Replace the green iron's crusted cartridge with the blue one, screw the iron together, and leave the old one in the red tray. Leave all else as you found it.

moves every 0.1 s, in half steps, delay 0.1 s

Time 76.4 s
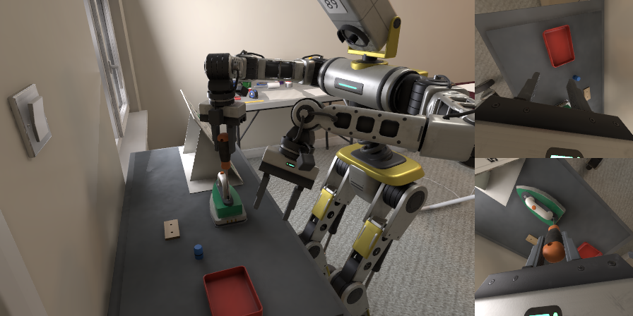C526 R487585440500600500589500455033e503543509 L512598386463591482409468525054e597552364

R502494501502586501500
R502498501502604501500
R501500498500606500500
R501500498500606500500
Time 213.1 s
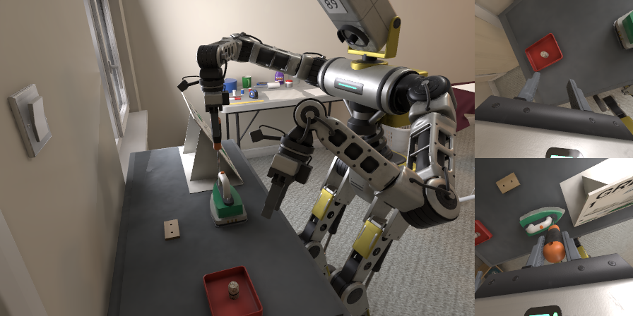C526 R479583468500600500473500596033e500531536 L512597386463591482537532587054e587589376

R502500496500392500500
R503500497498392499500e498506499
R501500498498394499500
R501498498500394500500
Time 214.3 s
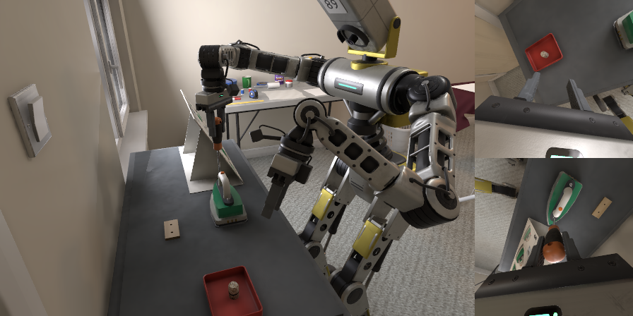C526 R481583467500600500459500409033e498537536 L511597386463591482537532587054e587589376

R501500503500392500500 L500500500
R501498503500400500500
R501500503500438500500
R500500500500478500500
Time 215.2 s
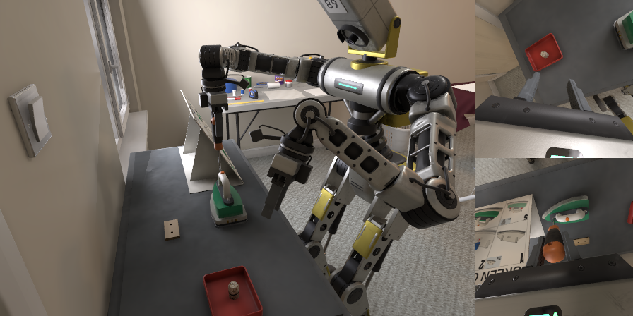C526 R481583468500600500526500403033e498540537 L511597386463591482537532587054e587589376

R500512500500506500500
R501508498500536500500
R501504498501570498500
R502502496501590498500e502488495
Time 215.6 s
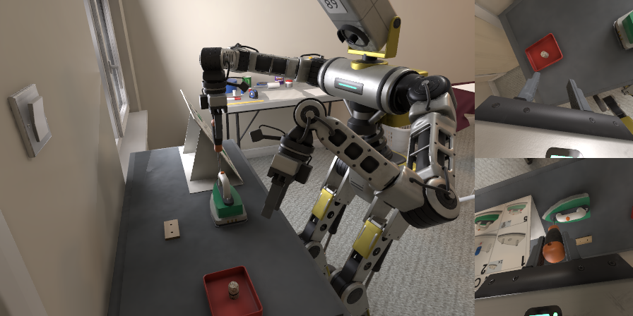C526 R481585468499600500507500400033e498540537 L511597386463591482537532587054e587589376

R502502496501598498500
R501502498498600499500
R499502497498602499500
R497502497499602497500
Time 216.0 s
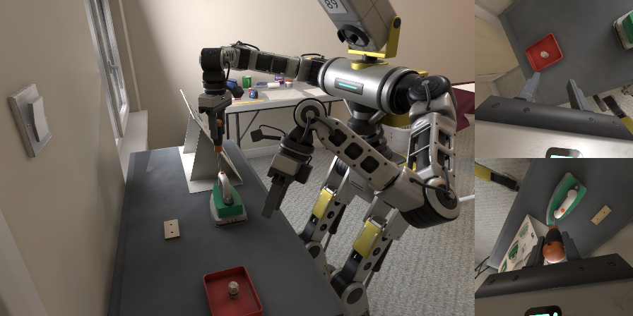C526 R481585467499600500438499421033e498538536 L512597386463591482537532587054e587589376

R497502497499602497500
R499502497498600499500
R499502497500600500500e504488502
R498502499500602500500
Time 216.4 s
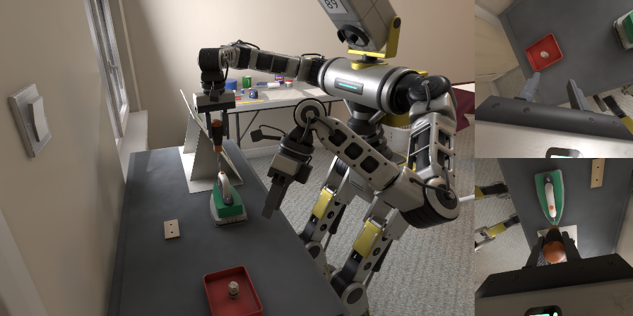C526 R480585467500600500401500487033e499536536 L512597386463591482537532587054e587589376

R496502498498602499500
R496502500498602499500
R497502501499602502500
R497502501499600502500
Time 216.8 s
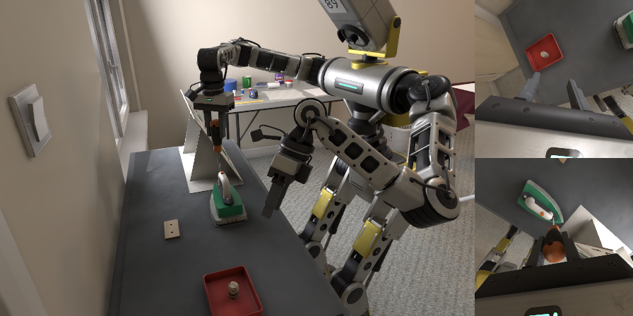C526 R480585467500600500420500560033e499534536 L512597386463591482537532587054e587589376

R497502501499600502500
R497502501500602500500e505484502
R497502503500602500500
R498502504499602502500
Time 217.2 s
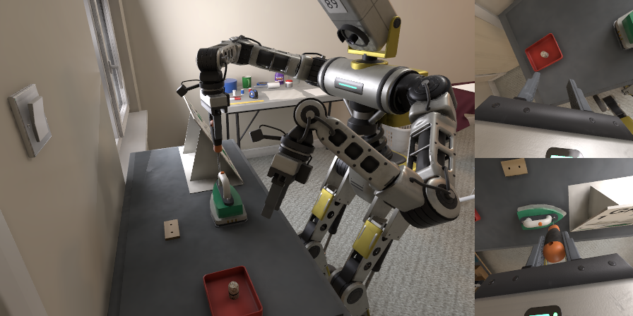C526 R480585467501600500484500599033e500531536 L512597386463591482537532587054e587589376

R498500504501602503500
R499502502502602501500
R499502502502602501500
R501502503502600501500
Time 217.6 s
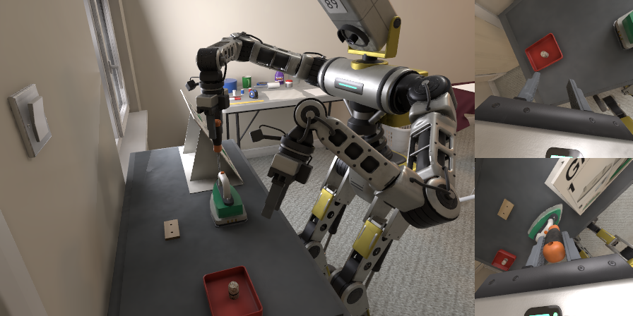C526 R480585468501600500558500581033e501529537 L512597385463591482537532587054e587589376

R503500503502600501500
R503502503502602501500e509478500
R503502503502596501500
R502502501502558501500
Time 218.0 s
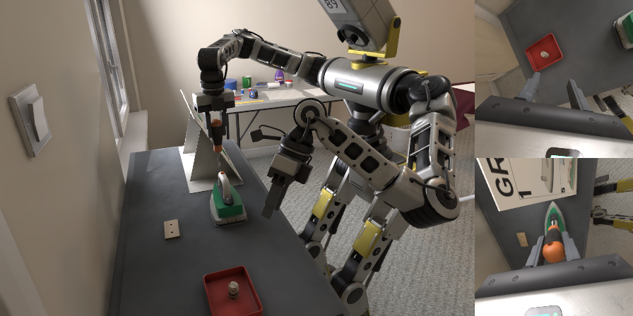C526 R480585468500600499598500519033e502525537 L512597386463591482537532587054e587589376

R499500502503520499500
R499500502
hold
hold
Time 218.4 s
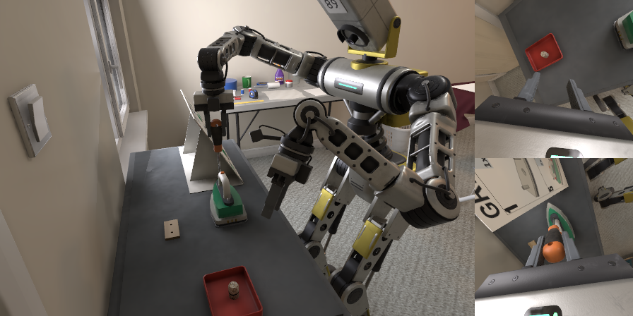C526 R480585468500600499600500501033e503525537 L512597385463591482537532587054e587589376

R499494502
R499488502502492501500
R500488500502454501500
R499494497500414500500
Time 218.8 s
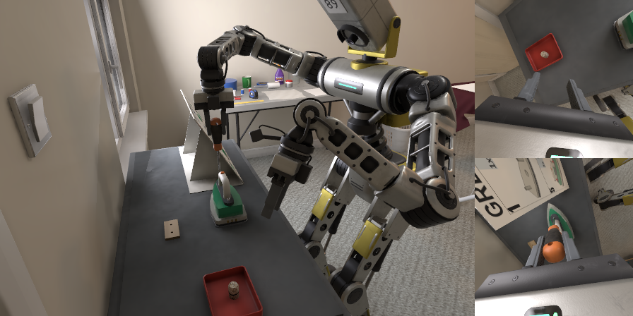C526 R480583468500600500599500516033e503525537 L512597386463591482537532587054e587589376

R496500498500398500500
R496500498500394500500
R499500497500392500500
R497500497498394499500
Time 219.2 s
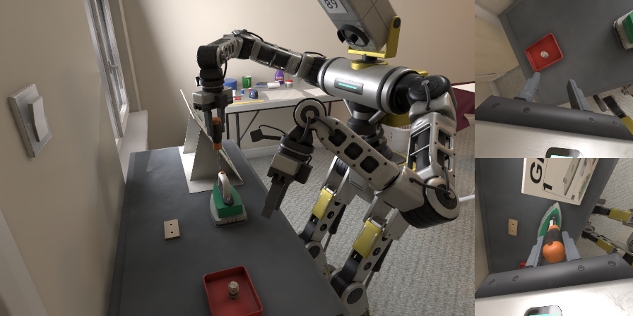C526 R480583468500600500557500582033e501529537 L511597386463591482537532587054e587589376

R497500497498394499500
R499500497500392500500
R502500496499392502500e498506499
R502498496499394502500
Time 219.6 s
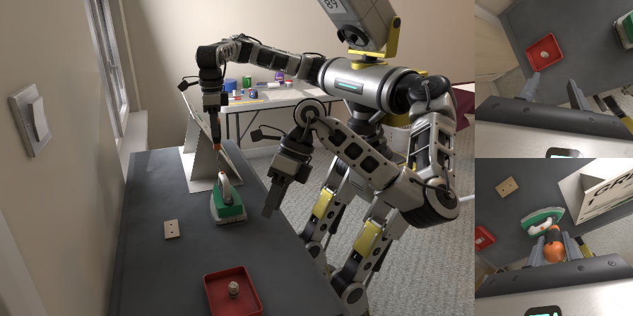C526 R479583467500600500480500598033e500532536 L511597386463591482537532587054e587589376

R502498496500394500500
R502500496501392498500
R503500497500392500500
R504500500500394500500
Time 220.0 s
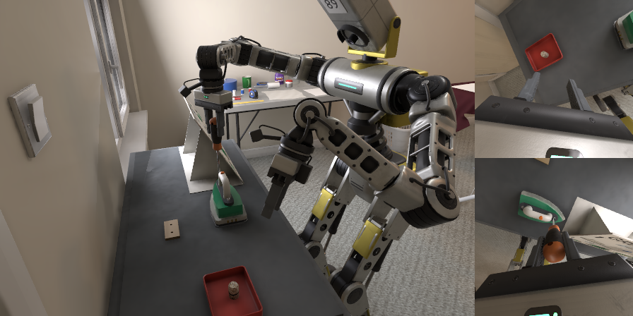C526 R480583467500600500415500552033e499534536 L511597385463591482537532587054e587589376

R504500500500394500500
R503500499500392500500
R503500499500392500500e499504502
R504500502500394500500
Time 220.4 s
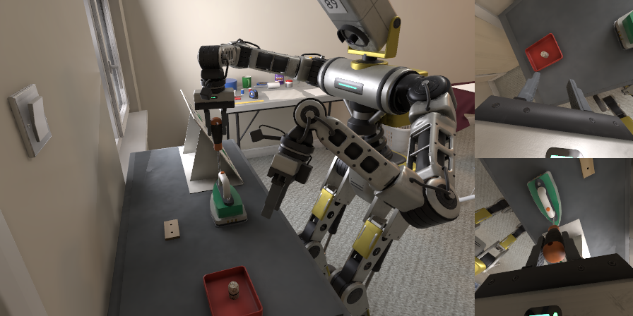C526 R481583466500600500403500474033e499536536 L511597386463591482537532587054e587589376

R504498502500394500500
R503500503501392498500
R501500503501392498500
R501500503500394500500
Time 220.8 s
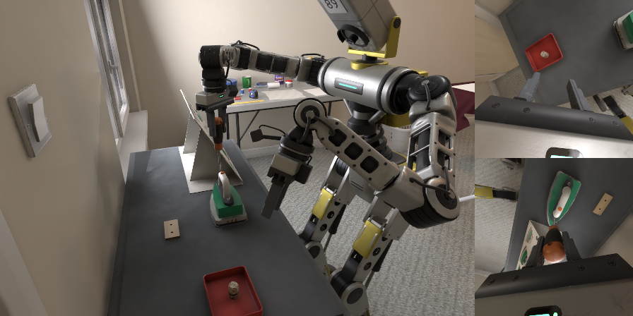C526 R481583467500600500453500412033e498538536 L511597386463591482537532587054e587589376

R501500503500394500500
R501500503500400500500
R499506502500438500500
R499512502500484500500e500500504
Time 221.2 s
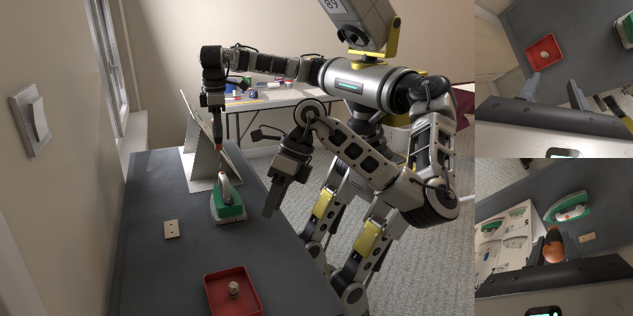C526 R481584467500600500517500402033e498540537 L511597386463591482537532587054e587589376

R500510500500532500500
R501504498500570500500
R502502496501594498500
R500502496501604498500
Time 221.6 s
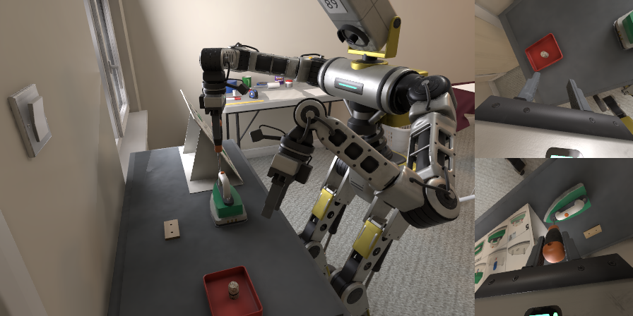C526 R481585467499600500473500404033e498539537 L512597386463591482537532587054e587589376

R499502497498608499500
R499502497498610499500
R499502497498610499500e503488499
R497502497498608499500
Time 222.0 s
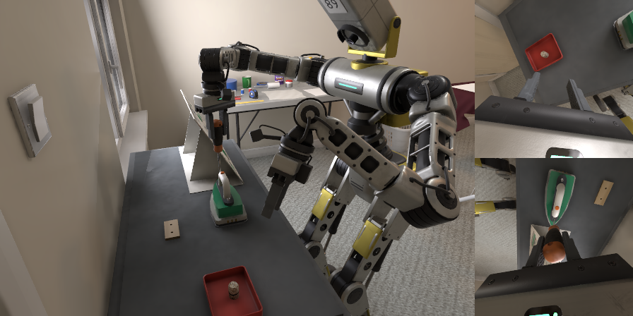C526 R481585467500600500411500455033e499537536 L511597386463591482537532587054e587589376

R497502497498608499500
R496502498500608500500
R496502498500610500500
R496502500499610502500
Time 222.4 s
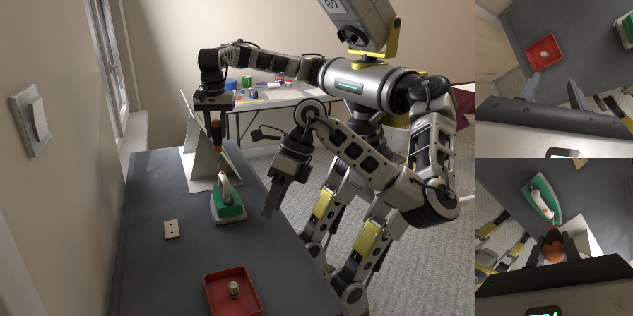C526 R480585467500600501406500535033e499536535 L512597386463591482537532587054e587589376

R497502501499608502500
R497502501499608502500e506482507
R497502501499610502500
R497502503499610502500
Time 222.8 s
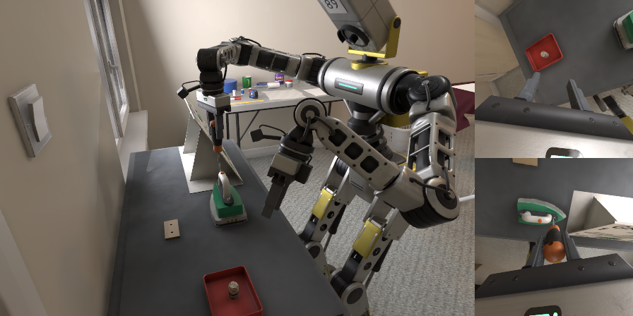C526 R480585467500600500463500593033e500533536 L512597386463591482537532587054e587589376

R498502504499608502500
R498502504499608502500
R498502504502608501500
R499502502502610501500
